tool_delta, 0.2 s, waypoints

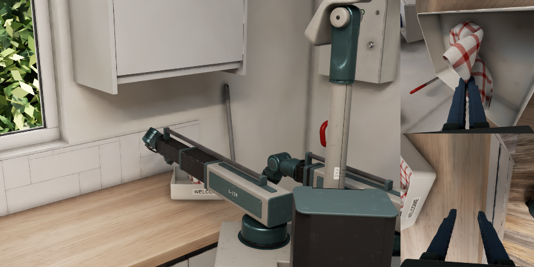R 199 776 1707, -30 85 44, 46 53 -71, 40. L -34 736 1975, 68 68 28, -70 71 -2, 4. Camera 1742, 0 28 96, 100 0 0

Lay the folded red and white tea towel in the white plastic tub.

R500500500500500500500 L499528509481499504499
